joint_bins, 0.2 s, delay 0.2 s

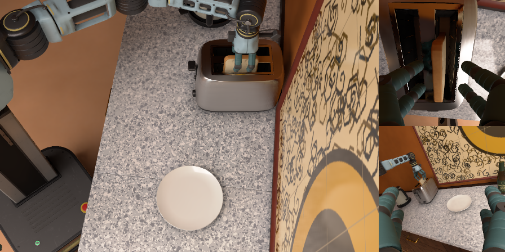R joints -6 27 4 141 94 -62 70, 372 -64 381, 29 95 -7, 89 -30 -35, 112, tips 19 -66 131, 19 66 131, -19 66 131, -19 -66 131. L joints 96 86 -99 49 -87 88 -75, 343 716 232, 0 0 -100, 79 -61 1, 49, tips 19 33 131, 19 -32 131, -19 -32 131, -19 33 131. Torso joints 857. Camera 834 123 1408, -32 26 -91, 62 78 1

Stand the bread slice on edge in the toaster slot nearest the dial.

128 128 128 128 128 128 128 255 128 128 128 128 128 128 128 128 128 128 128 128 130 129 130 129 125 131 129 115 128 128 128 128 128 128 128 128 128 128 128 128 128
